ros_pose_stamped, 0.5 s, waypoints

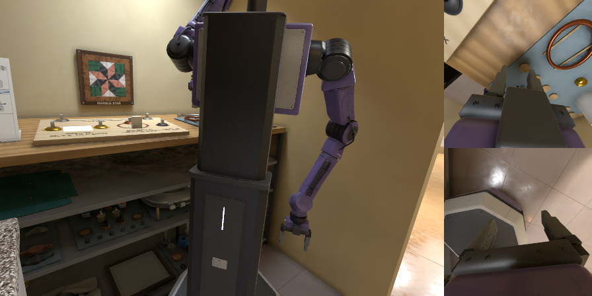R 200 -241 421, 0 0 -100, 0 -100 0, 94. L 415 328 964, -1 1 -100, 100 2 -1, 44. Base. Camera -738 -131 1082, 93 25 -27, 27 -96 7
right_pose: {position: {x: 0.2000, y: -0.2409, z: 0.4214}, orientation: {x: -1.000, y: 0.000, z: 0.000, w: 0.000}}
right_gripper: {position: 0.0940}
left_pose: {position: {x: 0.4145, y: 0.3276, z: 0.9639}, orientation: {x: -0.700, y: -0.714, z: -0.001, w: 0.005}}
left_gripper: {position: 0.0438}
base: {forward: 0.0000, left: 0.0000, turn_left: 0.000}

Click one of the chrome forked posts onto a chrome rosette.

right_pose: {position: {x: 0.1999, y: -0.2408, z: 0.4214}, orientation: {x: -1.000, y: 0.000, z: 0.000, w: 0.000}}
left_pose: {position: {x: 0.4602, y: 0.2062, z: 0.9580}, orientation: {x: -0.644, y: -0.765, z: 0.001, w: 0.001}}
